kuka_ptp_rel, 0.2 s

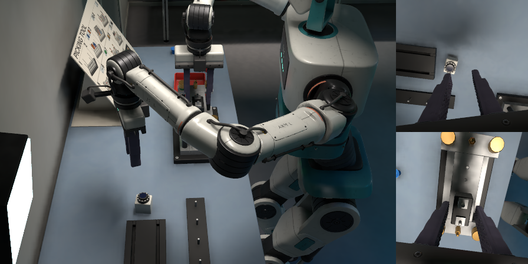R joints 111 8 -91 95 111 -90 -11, 376 33 167, 0 0 -100, -99 -14 0, 48. L joints 104 46 -88 83 98 -103 -118, 516 284 169, 0 0 -100, 40 -91 0, 37. Torso joints 330. Base. Camera 301 1118 981, 5 -76 -65, -100 -8 2

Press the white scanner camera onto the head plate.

R: PTP_REL {A1 0.81, A2 4.64, A3 1.57, A4 0.99, A5 0.92, A6 -2.79, A7 -2.78}
L: PTP_REL {A1 -2.61, A2 2.66, A3 -0.11, A4 3.12, A5 -1.50, A6 2.05, A7 -7.65}
L: GRIP(58.0)
